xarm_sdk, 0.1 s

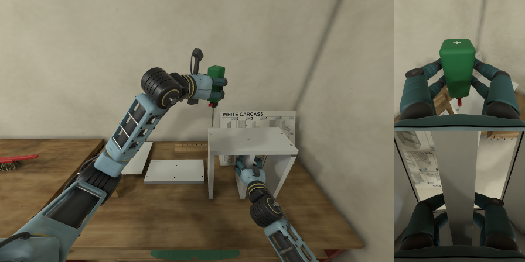R 634 -18 193, 95 31 -1, -31 95 2, 10, tips 18 -13 129, 19 14 130, -19 15 131, -19 -11 130. L 624 124 486, 91 -36 -18, -37 -93 -3, 34, tips 20 22 129, 19 -28 131, -19 -27 130, -19 23 130. Base. Head 18 33. Camera 142 29 628, 79 26 -55, 32 -95 0
right.set_servo_cartesian([634.4, -17.9, 192.6, 122.8, 88.9, 140.8])
right.set_gripper_position(78)
right.move_thumb(18.3, -12.7, 129.3)
right.move_index(18.6, 13.7, 130.1)
right.move_middle(-18.6, 15.3, 130.5)
right.move_ring(-18.6, -11.1, 129.5)
left.set_servo_cartesian([624.1, 123.7, 486.3, -169.8, -79.3, -32.1])
left.set_gripper_position(261)
left.move_thumb(19.6, 22.2, 128.7)
left.move_index(18.6, -28.4, 130.9)
left.move_middle(-18.6, -27.1, 130.4)
left.move_ring(-18.6, 23.4, 129.6)
base.move(0.0, 0.0, 0.0)
head.move(18.5, 33.2)

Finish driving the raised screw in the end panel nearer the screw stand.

right.set_servo_cartesian([634.7, -17.4, 191.9, 84.2, 86.5, 102.8])
right.set_gripper_position(0)
right.move_thumb(18.5, 24.1, 101.4)
right.move_index(18.6, -35.8, 78.8)
right.move_middle(-18.6, -35.9, 78.3)
right.move_ring(-18.6, 35.7, 80.6)
left.set_servo_cartesian([622.6, 123.6, 487.5, -169.2, -79.3, -32.7])
left.set_gripper_position(148)
left.move_thumb(18.7, -16.8, 104.9)
left.move_index(17.6, 29.6, 83.9)
left.move_middle(-19.6, 29.9, 83.4)
left.move_ring(-19.6, -29.1, 85.3)
base.move(0.2, 0.1, 0.0)
